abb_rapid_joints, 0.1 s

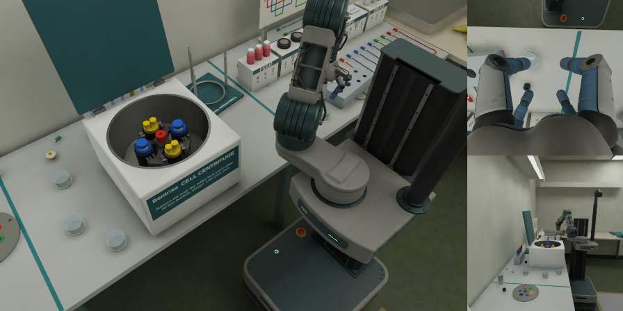R joints 81 70 21 114 0 45 -107, -223 -335 135, 1 0 -100, 72 -69 1, 79, tips 0 -49 157, 50 0 157, 0 49 158, -50 0 157. Torso joints 592. Base. Camera 668 302 1053, -39 -51 -77, -78 62 -1
MoveAbsJ [80.9,70.4,21.4,113.9,-0.3,45.2,-107.3], vmax, fine, tool0;
g_MoveTo 79.2;
Set_thumb [0.0,-49.1,157.3];
Set_index [49.6,0.0,157.2];
Set_middle [0.0,49.1,157.6];
Set_ring [-49.6,0.0,157.2];
Set_torso [591.6];
Set_base [0.0,0.0,0.0];

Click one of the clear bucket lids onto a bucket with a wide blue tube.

MoveAbsJ [84.1,69.3,29.2,111.0,-0.2,39.6,-109.4], vmax, fine, tool0;
Set_thumb [0.0,-49.0,157.3];
Set_index [49.8,0.0,157.1];
Set_middle [0.0,49.2,157.5];
Set_ring [-49.8,0.0,157.2];
Set_base [0.2,0.0,0.0];
